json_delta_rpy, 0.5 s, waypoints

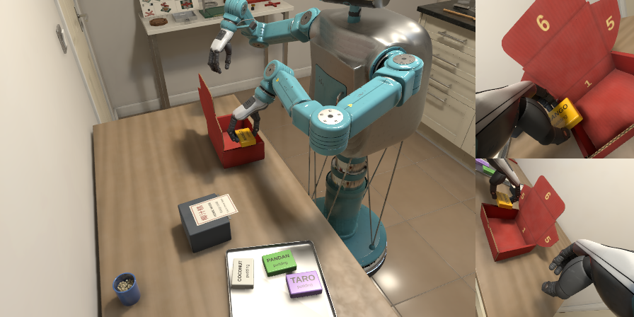R 430 -291 201, 0 0 -100, 90 43 0, 27, tips 15 26 125, 21 68 126, 4 68 125. L 467 52 117, 2 0 -100, -100 1 -2, 45, tips 15 -17 124, 21 -77 125, 4 -78 125. Base. Camera 763 948 769, -22 -75 -62, -94 33 -6

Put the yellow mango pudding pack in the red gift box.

{"right": {"position": {"x": 0.1, "y": 0.1, "z": 0.4}, "rotation": {"roll": 0.1, "pitch": 0.0, "yaw": 0.0}, "thumb": {"thumb_x": 0.1, "thumb_y": -0.1, "thumb_z": 0.0}, "index": {"index_x": 0.0, "index_y": 0.1, "index_z": 0.0}, "middle": {"middle_x": 0.0, "middle_y": -0.5, "middle_z": 0.0}}, "left": {"position": {"x": 2.1, "y": -146.7, "z": -15.6}, "rotation": {"roll": -0.3, "pitch": -0.1, "yaw": -0.6}, "grip": 0.32, "thumb": {"thumb_x": 0.8, "thumb_y": -9.5, "thumb_z": -1.1}, "index": {"index_x": -0.2, "index_y": 6.4, "index_z": -0.7}, "middle": {"middle_x": 0.0, "middle_y": 3.3, "middle_z": -0.7}}, "base": {"forward": 0.0, "left": -0.2, "turn_left": 0.0}}
